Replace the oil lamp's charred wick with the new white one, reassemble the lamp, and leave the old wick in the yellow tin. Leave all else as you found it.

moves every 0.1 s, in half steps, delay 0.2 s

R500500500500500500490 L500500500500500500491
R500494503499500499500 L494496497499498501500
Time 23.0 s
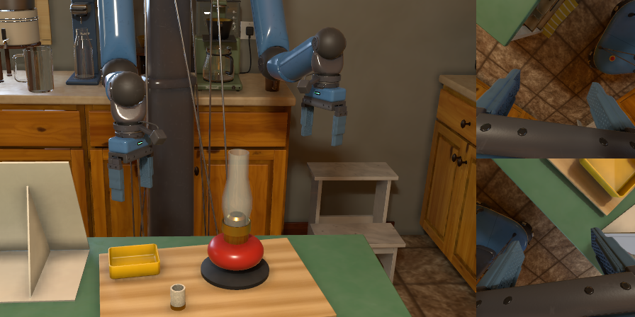C521 R441634541503600492455494411094e420587623 L550613583499600495439504579094e525581657

R501486507497502497500 L483490492496496501500
R502474516494504494500 L470480485494492503500
R503464523493506493500 L456472476492488506500
R505452527490508490500 L442462468487484507500
R506442531487510487500 L429456461485480510500
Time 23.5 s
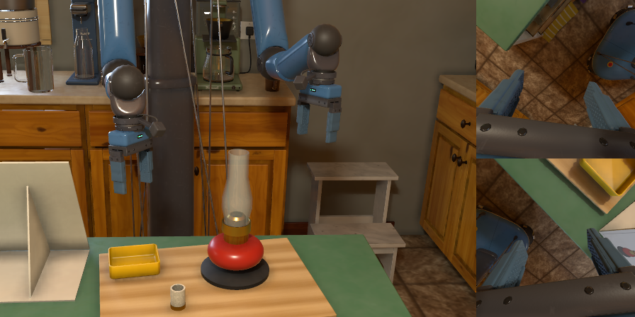C521 R442630544505599489453493412084e420587625 L546610580497600491436505576085e524581656

R506436534486512486500 L422452457485478513500
R507434535487512485500 L419448454485478513500
R507442532489510486500 L417446453485476513500
R506452525491508489500 L416448454485476516500
R504464518494504492500 L419448454486478517500
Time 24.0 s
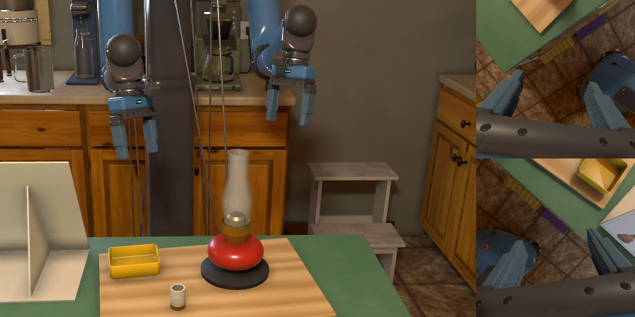C521 R444614552516596476443489418084e417590637 L526598568491597476421508561085e520580652

R502476513496504493500 L420450456486480517500
R501486507 L430456460487482516500
L442464468489486511500
L457472478492490509500
L473480485496492507500
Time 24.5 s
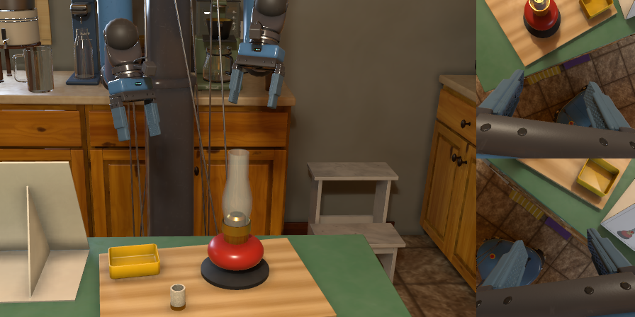C521 R444606556521593471439489421084e416590642 L505585556484591462410502544085e513576645

L486488492497496506500
L494496497
hold
hold
hold
B503499500
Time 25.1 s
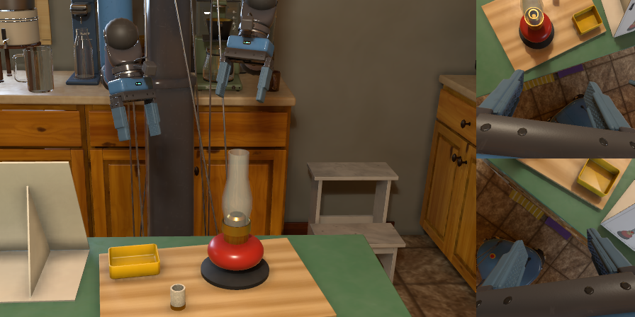C521 R444606556521593471439489421084e416590641 L499581553482589458408500539085e511575643

B509497500
B515495500
B520493500
B524492500
B528491500
B531490500
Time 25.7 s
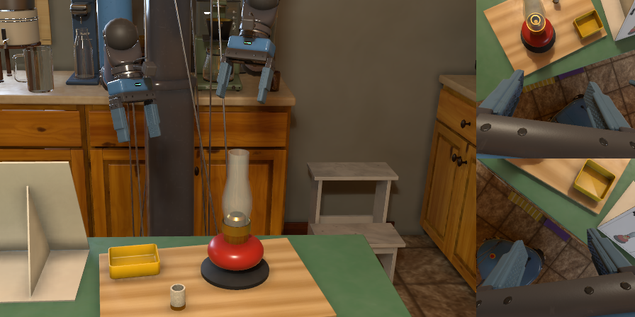C521 R445606551521593471439489421084e416590635 L500581548482589458408500539085e512575637

B533489500
B534489500
B533489500
R500500500 B532490500
B530490500
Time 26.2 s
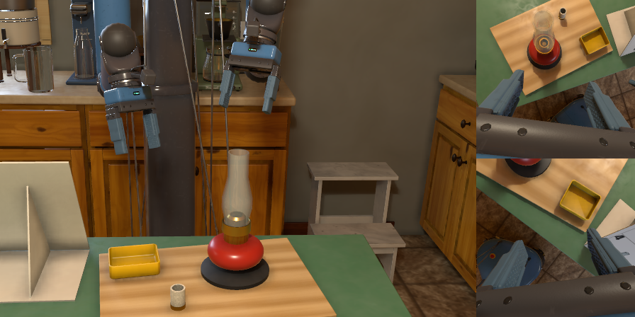C521 R447606532521593471439489421084e418590617 L502581529482589458408500539085e514575619

B527491500
B523492500
B518494500
B513496500
B507498500
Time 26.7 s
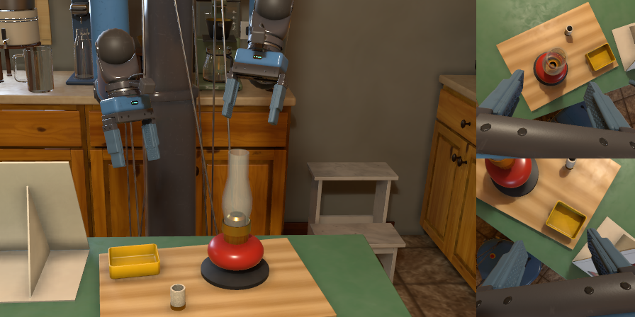C521 R449607516521594471439489421084e420590601 L504581512482589458408499539085e516575603

hold
hold
hold
hold
hold
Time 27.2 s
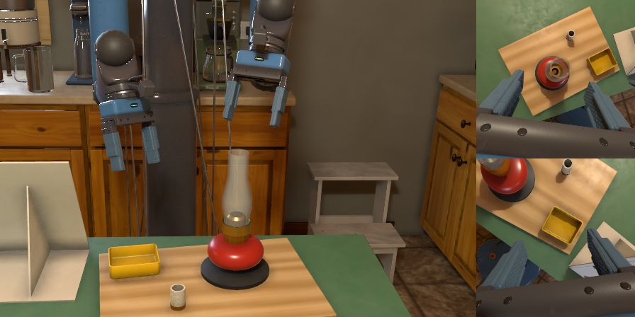C521 R449607512521593471439489421084e421590597 L505581509482589458408500539085e516575599

hold
hold
hold
hold
hold
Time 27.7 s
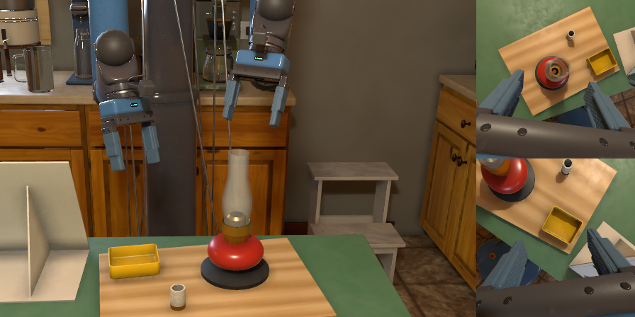C521 R449607512521593471439489421084e421590597 L505581509482589458408500539085e516575599

hold
L494512494
L489528489
L483544486501502499500
L479552482
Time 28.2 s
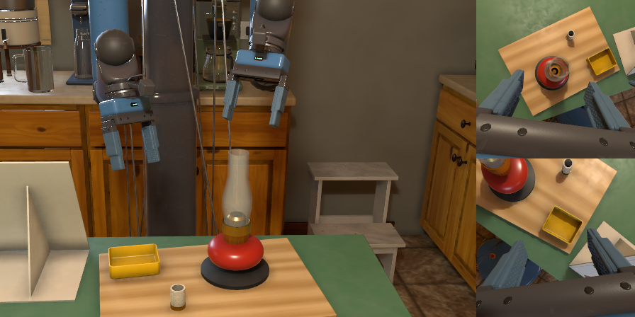C521 R449606512521593471439489421084e421590597 L504582509482589458408500539085e516575599

L481556479
L486554478500500500460
L491544480500500500460
L494530486497500500460
L497514494497500500460
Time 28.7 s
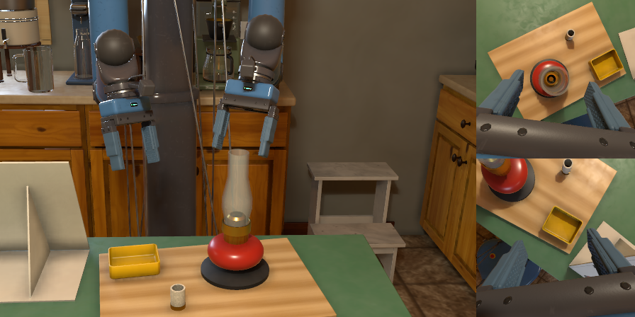C521 R449606512521593471439489421084e421590597 L499596503482590459408500540085e514576600

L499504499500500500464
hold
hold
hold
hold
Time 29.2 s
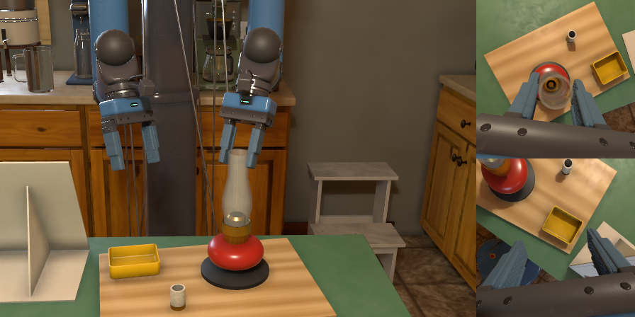C521 R449606512521593471439489421084e421590597 L499600501482589459409500540039e514576600

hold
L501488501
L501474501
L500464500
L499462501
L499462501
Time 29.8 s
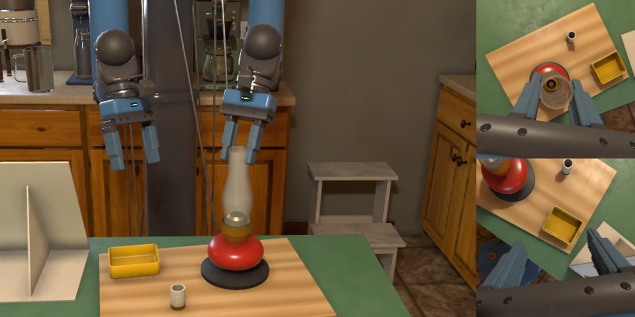C521 R449606512521593471439489421084e421590597 L499598501482589459408500540040e514575600

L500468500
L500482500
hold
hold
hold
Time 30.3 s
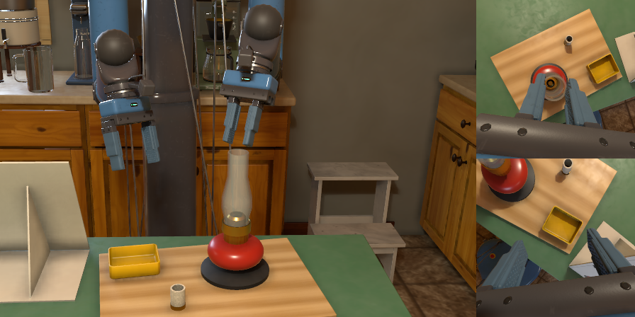C521 R449606512521593471439489421084e421590597 L499589501482589459408500540030e514573597

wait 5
L500500500500500500540
L500500500500500500540
L500498500500500500540
L500498500500500500536
hold
hold
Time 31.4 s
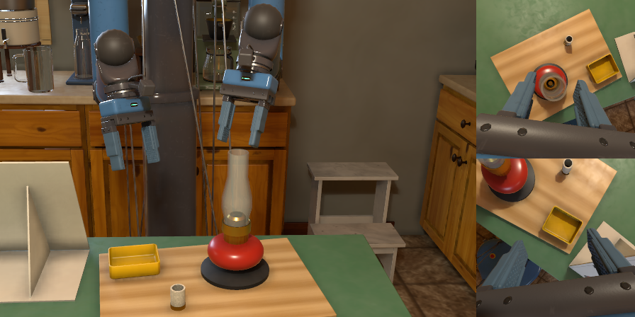C521 R449606512521593471439489421084e421590597 L499589501482589459409500540061e514573597

L501502504
L506508514
L507520518
L503536506
L497546492500500500460
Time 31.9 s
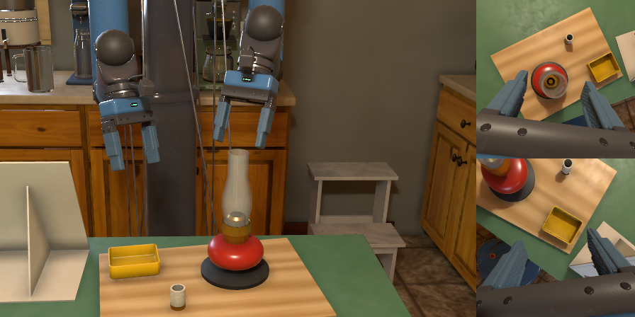C521 R449607512521593471439489421084e421590597 L499591503482589459408500540075e514574598

L494540489500500500460
L494528489500500500460
L497514494
L499502499500500500464
hold
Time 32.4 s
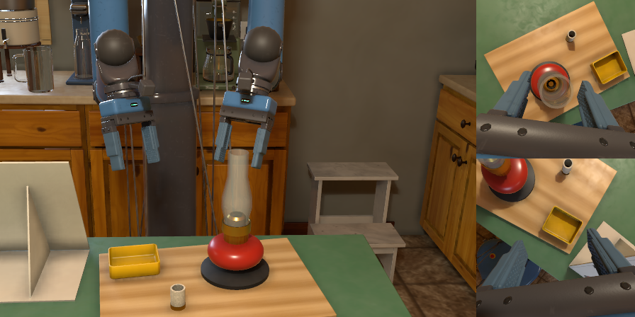C521 R449606512521593471439489421084e421590597 L499600501482589459409500540059e514576600

hold
hold
hold
hold
L500488500
L500474503
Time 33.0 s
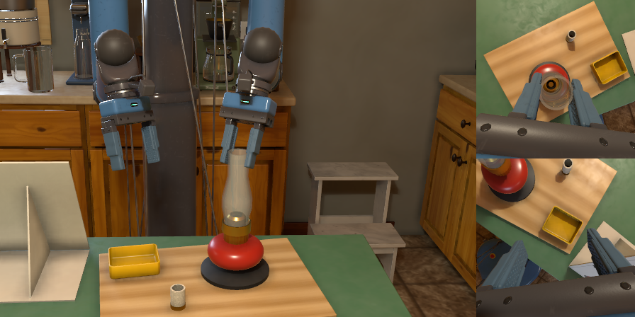C521 R449606512521593471439489421084e421590597 L499600501482589459409500540039e514576600

L500464503
L500460500
L500462500
L500468500
L500480500
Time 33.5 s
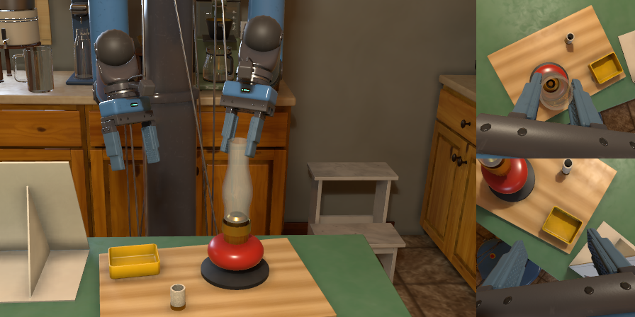C521 R449606512521593471439489421084e421590597 L499594501482589459409500540039e514574598

hold
hold
hold
R513504498501500501500 L506496511
R527508495504500504500 L513494524500498500500
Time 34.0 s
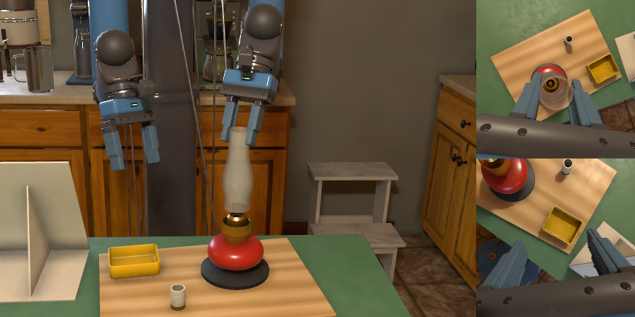C521 R449606512521593471439489421084e421590597 L499589501482589459409500540039e514573596

R544512492509500506500 L523494539500494500500
R561518489510500507500 L532498553500492500500
R576524485511500508500 L539500566500492500500
R586526483516500510500 L546506576500492500500
R592526483516500510500 L548514580500490500500
